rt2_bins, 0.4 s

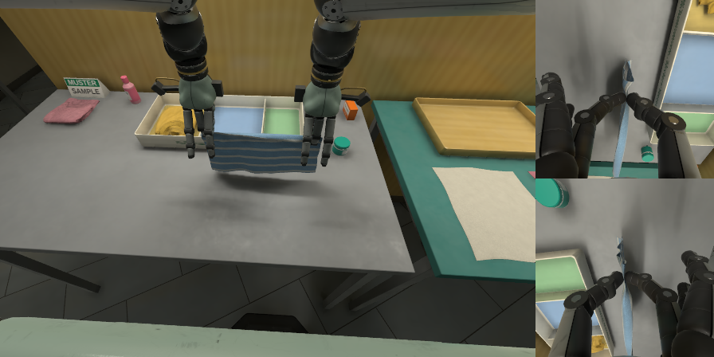R 560 -87 179, -1 1 -100, -100 3 1, 0, tips 0 -10 144, 23 77 145, 0 7 146, -23 80 145. L 570 177 182, 0 0 -100, 100 -2 0, 0, tips 0 11 145, 23 -86 142, 0 -6 147, -23 -78 145. Base. Head 3 52. Camera 131 4 558, 61 3 -79, 5 -100 0

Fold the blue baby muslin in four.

0 126 128 119 128 128 130 255 128 128 128 128 128 128 128 128 128 128 128 128 126 128 119 128 128 128 255 128 128 128 128 128 128 128 128 128 128 128 128 128 128 128 128 128
